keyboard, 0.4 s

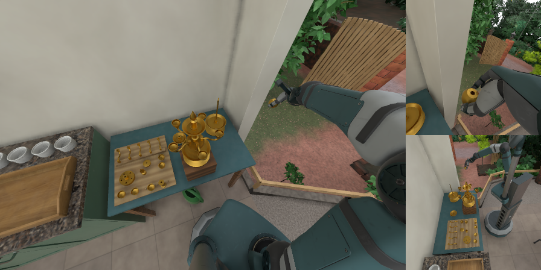R 343 452 494, -31 89 34, 74 0 68, 24, tips 15 20 125, 15 72 125, 7 45 63. Base. Head 40 56. Camera 895, 0 83 56, 100 0 0

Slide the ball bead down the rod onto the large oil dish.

> x15 B 22 2 13.0
